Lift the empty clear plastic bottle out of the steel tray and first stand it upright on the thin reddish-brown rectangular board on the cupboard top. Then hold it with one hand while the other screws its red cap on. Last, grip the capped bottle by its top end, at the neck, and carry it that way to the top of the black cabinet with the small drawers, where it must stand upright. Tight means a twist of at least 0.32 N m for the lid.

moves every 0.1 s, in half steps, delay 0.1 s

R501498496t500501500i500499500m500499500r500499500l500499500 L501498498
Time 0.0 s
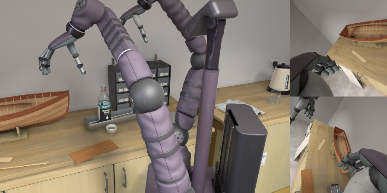C523 R491556541500600500400500509114t515476637i521609641m504609641r487610636l472611618e569576534 L433574484500600500600500491114t515524637i521391641m504391641r487390636l472389618e507571420

R503510503t500511502i500488500m500488500r500488500l501490503 L502506507504500499500
R507530511500498500500t500512502l501489502 L503520522510500497500
R513558524t500517501i500489500m500488500r500488500l500485501 L505538546517502493500
R519586537500496500500t500514500i500488500m500488500r500488500l500488500 L507554568524502492500
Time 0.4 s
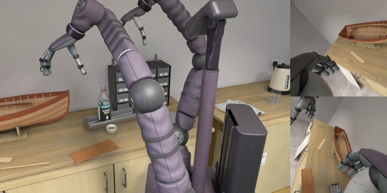C523 R491561543500600500400500508093t515489640i521597641m504597641r488598636l473598621e573577535 L433577488502600505600499491114t515524637i521391641m504391641r487390636l472389618e507571420

R522606546500496500500t500512500i500488500m500488500r500488500l500488500 L507568587531504490500
R524616551500494500500t500505500i500488500m500488500r500488500l500495500 L508576596536504488500
R523620553t500504500i500495500m500495500r500495500l500495500 L509578599536504488500
R523622553502494501500t499500500i500499500m500500499r500496500 L509580599536502488500
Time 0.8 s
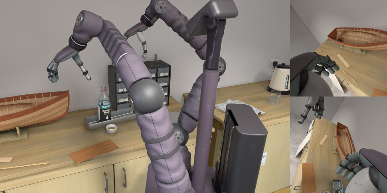C523 R495580552501600500400501506068t515500639i521583641m504583641r488584636l473587621e587585535 L434590506509597523599494487114t515524637i521391641m504391640r487390636l472389618e506571418

R523622553t500509500i500497499m500499499 L508582601538502488500
R523622553501494503500t500500501i500499500m500499500 L508582601539502486500
R522620552499494502500t501508500i500495499m500496500e554552511 L507582600539502486500
R522620552500494500500t500497500i500500501m500500501e548552513 L507582600539504486500
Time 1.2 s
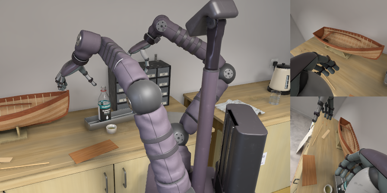C523 R499602562500600500400500502063t515504640i521581640m504582640r488582636l473585621e598594536 L436603525516588544598490484114t515524637i521391641m504391641r487390636l472389618e504572419

R522620552500494500500t500506500i500496500m500499500 L506584602538504488500
R524622551t500496500i500502501 L506584602538502488500
R524622551502496501500i500501500 L508584603536502488500
R524622551502496501500 L508584603536502488500
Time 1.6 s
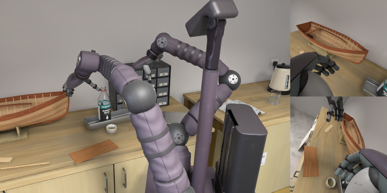C523 R503623571500600499400500499062t515504640i521581641m504582640r488582636l473585621e605602538 L437617544523575561597487480114t515524637i521391641m504391640r487390636l472389618e500574425

R522620552502494501500e528542510 L508584603538504488500
R522620552500494500500e522540514 L508584603538504488500
R523620553500494500500e520538516 L508586603539502486500
R523622553502494501500e516536514 L507586605539502486500
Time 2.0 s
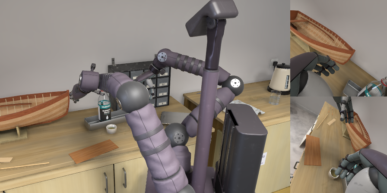C523 R506645581500600499400500496064t515503640i521581641m504582640r488582636l473585621e610609540 L438631563530558575595484474114t515524637i521391641m504391640r487390636l472389618e495579436

R523622553502494501500e513534517 L509588605538502488500
R522622550e509534522 L508588603536502488500
R522618550503496499500 L509584594537498492500
R523614549503494499500 L510578580539492497500
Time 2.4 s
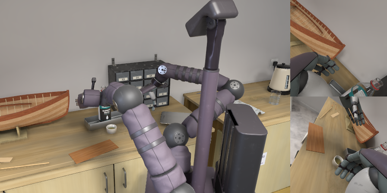C523 R510666591500600499400500493064t515503640i521581641m504582640r488582636l473585621e612615543 L440645582535538586594483469114t515524637i521391641m504391641r487390636l472389618e491589452

R520600543 L514570569541484504500
R516578533500496500500 L514564560540478508500
R510550520 L514558556539476510500
L511558551539476510500
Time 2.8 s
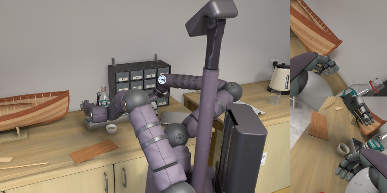C523 R513681597500600499400500490064t515503640i521581641m504582640r488582636l473585621e611619547 L441656594525518595597493476114t515524637i521391641m504391640r487390636l472389618e500600472

L510552544535478510500
L509542533527484508500
L506526519518488504500
L504512508
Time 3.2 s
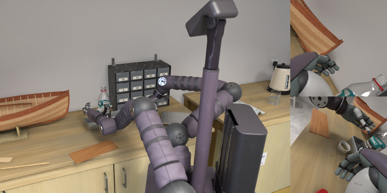C523 R513682598500600500400500490064t515503640i521581641m504582640r488582636l473585621e611619547 L442663601514502599599501486114t515524637i521391641m504391640r487390636l472389618e505613483

hold
R501498498
hold
hold
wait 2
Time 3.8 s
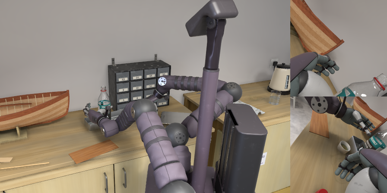C523 R513682598500600500400500490064t515503640i521581641m504582640r488582636l473585621e611619547 L442664601513500599599501487114t515524637i521391641m504391640r487390636l472389618e505614484

hold
R501496496 L499496496
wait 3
R499502497t500501500i500499500r500499500l500499500 L502500501t500499500i500501500m500501500r500501500l500501500
R501518498t500505500i500495500m500495501r500495500l500495500e502512507 L504502512t500490502i500511500m500511500r500511500l501510503
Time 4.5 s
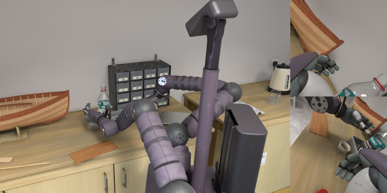C523 R513682598500600500400500490064t515503640i521581641m504582640r488582636l473585621e612619547 L442664601512500599599501488114t515524637i521391641m504391640r487390636l472389618e505614484

R501536496 L506504525t500488504i500508501m500506500r500507500l500505502
R503550497i500496500m500495500r500496500l500496500 L510506544t500495502i500503500r500503500l500506501e513538524
R504554495r500498500l500498500 L510506555t500494501i500501500m500501500r500503500e513550528
R503552497i500498500 L511504557t500481502i500510500m500506500r500504500e513554528
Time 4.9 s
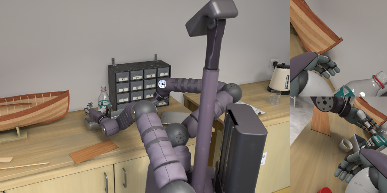C523 R513689597500600500400500490054t515508640i521576641m504576641r488577636l473580621e612621548 L443664607513500599599501487102t515515641i521398641m504397641r487397636l472397621e507619487

R501546496t500508499i500494499m500497499 L510502555t500500499i500503500m500505500e510554525
R501530498t500502500i500498500m500499500 L508500548t500494501i500505500m500504500e507550522
Rt500499500i500502500 L507498539t500511498i500497500m500499500e507542517
R501502498m500501500 L505498523m500499500
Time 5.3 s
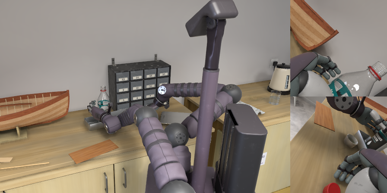C523 R514696597500600500400500490047t515512640i521572640m504574640r488576636l473579621e612622549 L445665616513500599599501487088t515507641i521405641m504403641r488401636l472398620e508628491

Ri500502500m500501500 Lt500507498m500499500
L500498500i500499499
hold
hold
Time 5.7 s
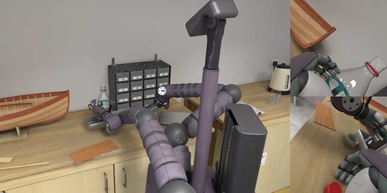C523 R514696597500600500400500490052t515509640i521575641m504575640r488576636l473579621e612622549 L445665619513500599599502487097t515514640i521402641m504402641r488401636l472398620e508629491

hold
hold
hold
Rt500505500i500495500m500496500r500495500l500495500 Lt500495500i500506500m500505500r500505500l500505500
Rt500512500i500488500m500488500r500488500l500488500 Lt500488500i500513500m500512500r500512500l500513500
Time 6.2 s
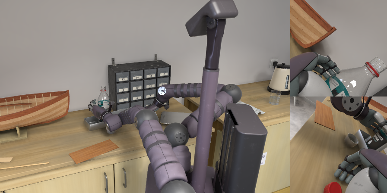C523 R514696597500600500400500490052t515509640i521575641m504575640r488576636l473579621e612622549 L445665619513500599599501487097t515514640i521402640m504402641r488401636l472399620e508629491

Ri500488500r500488500l500488500 L499498497t500488500i500513500m500512500r500512500l500512500
Ri500488500m500488500r500488500l500488500 Lt500489500i500513500m500512500r500512500l500512500
Rt500503500i500496500m500490500r500495500l500495500 Lt500496500i500501500m500501500l500506500
Rt500504499i500497499m500501500r500497500l500497500 Lt500492501i500504500m500501500r500505500l500505500
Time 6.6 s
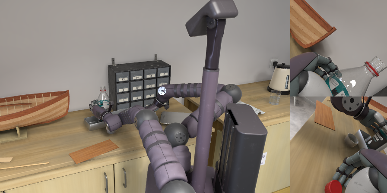C523 R514696597500600500400500490030t515518640i521563641m504562641r488561636l473564621e612622549 L445665619513500599599501487069t515501640i521417640m504416641r488416636l472414621e508629491

Rt501514496i499495497m500502498 Lt500484500i500507499m500502499r500502500
Rt501521494i499492496m500500497 Lt501478499i499511499m500505499r500503499l500501500
Rt501518496i499490496m500496498 Lr500504499
Rt501517496i499485495m500492498r500497500l500497500 Lt500481498i499514498m500506499r500505499l500503500
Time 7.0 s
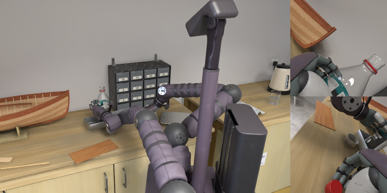C523 R514696597500600500400500490028t515522638i521565641m504564640r488560636l473563621e612622549 L445665619513500599599502487063t516495640i521418640m504417640r487417636l472417621e508629491

Rt501516497i499484496 Lm500507499
Li500514498
Rt501518496i499486496 Lm500505500l500503500
hold
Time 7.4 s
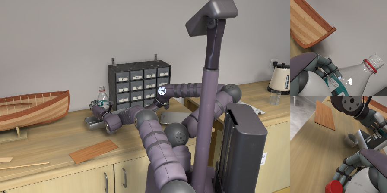C523 R514696597500600500400500490027t515520639i521563641m504562640r488557636l473560621e612622549 L445665619513500599599502487061t516495640i521419640m504419640r487419635l472419620e508629491

hold
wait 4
R501484498 L501484498
R501464498 L501464498
R501438498 L501436496
